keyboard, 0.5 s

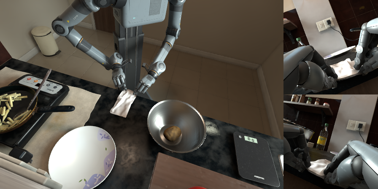R -54 703 606, 37 66 -65, -16 -65 -75, 0, tips 15 39 125, 24 50 125, 6 44 75, -13 40 67. L 17 707 579, -52 71 -47, 21 64 74, 0, tips 15 -40 125, 24 -53 126, 6 -44 70, -13 -40 62. Camera 1577, 6 78 63, 100 -7 0

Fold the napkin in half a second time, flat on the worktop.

R> a2 r14 s7 i4 l1 thumb 0 3 0 index -1 -3 -1 middle 0 0 -4 ring 0 0 -4 L> a3 r15 s7 i4 e1 l1 middle 0 -1 -4 ring 0 -1 -2
